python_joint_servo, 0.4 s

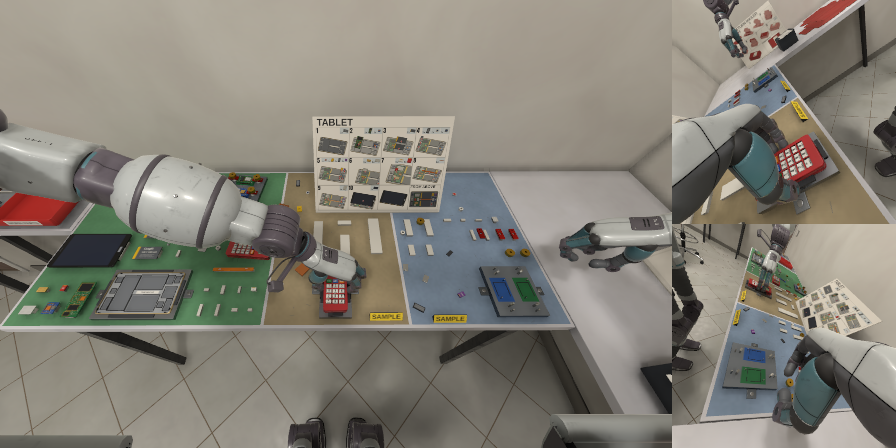R joints 111 101 -117 104 121 -60 -76, 414 -578 136, 1 0 -100, 43 90 1, 12, tips 24 35 133, 26 80 135, 9 54 93. L joints 99 41 -125 127 58 -26 9, 395 0 39, 1 0 -100, -2 100 0, 59, tips 22 -16 153, 30 -95 154, 6 -96 154. Torso joints 553. Base. Head 0 53. Camera 123 0 665, 60 0 -80, 0 -100 0
right.servo_j([1.933, 1.771, -2.036, 1.819, 2.117, -1.047, -1.325])
right.gripper.move(0.012)
right.move_thumb(0.024, 0.035, 0.133)
right.move_index(0.026, 0.080, 0.135)
right.move_middle(0.009, 0.054, 0.093)
left.servo_j([1.729, 0.714, -2.185, 2.222, 1.020, -0.454, 0.154])
left.gripper.move(0.059)
left.move_thumb(0.022, -0.016, 0.153)
left.move_index(0.030, -0.095, 0.154)
left.move_middle(0.006, -0.096, 0.154)
torso.move(0.553)
base.move(0.000, 0.000, 0.000)
head.move(0.001, 0.921)

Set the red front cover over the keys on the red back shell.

right.move_thumb(0.024, 0.036, 0.133)
left.servo_j([1.730, 0.714, -2.185, 2.221, 1.023, -0.453, 0.152])
left.gripper.move(0.063)
left.move_thumb(0.022, -0.015, 0.153)
left.move_index(0.030, -0.098, 0.154)
left.move_middle(0.006, -0.098, 0.154)
